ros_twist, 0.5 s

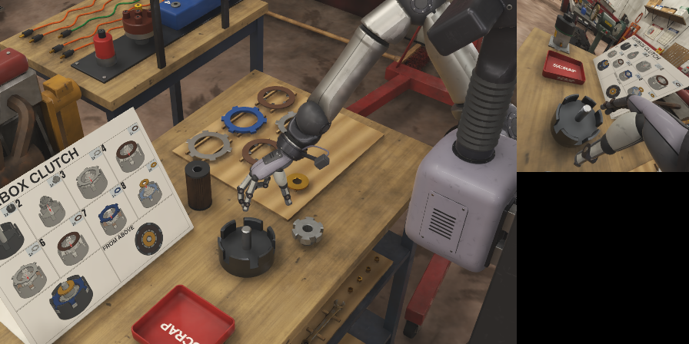R 399 104 966, -14 18 -97, 68 73 3, 77, tips 13 -6 105, 20 83 106, 5 84 106, -9 34 56. Base. Camera -187 890 1938, 45 -59 -67, -79 -61 0

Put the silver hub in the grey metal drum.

twist: {linear: {x: -0.033, y: -0.046, z: -0.034}, angular: {x: 0.43, y: 0.35, z: -0.45}}
gripper: {position: 0.079}
thumb: {thumb_x: 0.000, thumb_y: 0.000, thumb_z: 0.000}
index: {index_x: 0.000, index_y: 0.000, index_z: 0.000}
middle: {middle_x: 0.000, middle_y: 0.000, middle_z: 0.000}
ring: {ring_x: 0.000, ring_y: 0.000, ring_z: 0.000}
cmd_vel: {linear: {x: 0.000, y: 0.000}, angular: {z: 0.000}}
